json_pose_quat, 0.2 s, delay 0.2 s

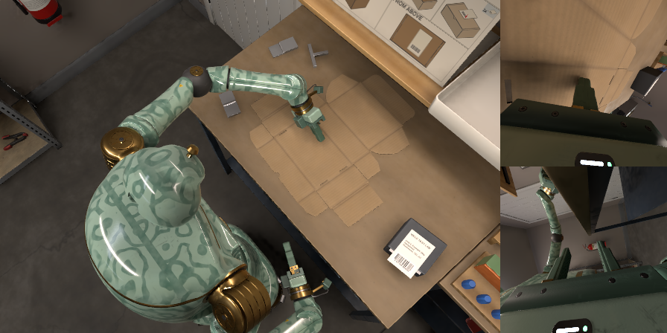R 254 -169 -2, 41 91 0, -1 1 -100, 50. L 576 30 19, 1 -64 -77, 0 -77 64, 0. Base. Camera 159 -331 1225, 14 34 -93, 77 -63 -12
{"right": {"position": [0.254, -0.169, -0.002], "rotation": [0.692, -0.691, 0.152, -0.141], "gripper": 0.050}, "left": {"position": [0.576, 0.030, 0.019], "rotation": [0.342, 0.940, 0.002, 0.005], "gripper": 0.000}, "base": [0.000, 0.000, 0.000]}

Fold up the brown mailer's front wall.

{"left": {"position": [0.551, 0.024, 0.017]}}
